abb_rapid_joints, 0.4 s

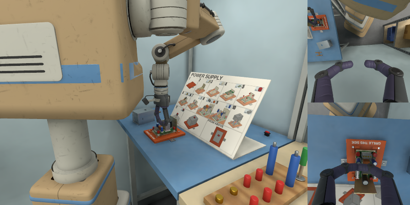R joints 93 36 -120 128 -65 -16 146, 268 -249 57, 1 0 -100, 84 54 1, 0, tips 0 -8 128, 0 4 129. L joints 148 17 -95 109 -83 56 123, 264 138 427, 0 0 -100, -51 86 0, 25, tips 0 21 130, 0 -20 130. Torso joints 589. Base. Camera -399 -294 350, 96 11 -27, 11 -99 -3
T_ROB_R: MoveAbsJ [92.7,35.5,-120.1,128.0,-65.5,-16.3,146.0], vmax, fine, tool0;
T_ROB_R: g_MoveTo 0.0;
T_ROB_R: Set_thumb [0.0,-7.8,128.1];
T_ROB_R: Set_index [0.0,4.0,128.6];
T_ROB_L: MoveAbsJ [148.0,17.2,-94.6,109.0,-83.3,56.1,123.4], vmax, fine, tool0;
T_ROB_L: g_MoveTo 24.6;
T_ROB_L: Set_thumb [0.0,20.9,130.2];
T_ROB_L: Set_index [0.0,-20.3,130.4];
Set_torso [588.5];
Set_base [0.0,0.0,0.0];

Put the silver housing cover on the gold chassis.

T_ROB_R: MoveAbsJ [95.8,36.0,-118.6,130.3,-67.5,-12.6,148.1], vmax, fine, tool0;
T_ROB_R: g_MoveTo 24.2;
T_ROB_R: Set_thumb [0.0,-20.1,130.2];
T_ROB_R: Set_index [0.0,19.7,130.9];
T_ROB_L: g_MoveTo 24.3;
T_ROB_L: Set_thumb [0.0,21.6,130.2];
T_ROB_L: Set_index [0.0,-20.6,130.5];
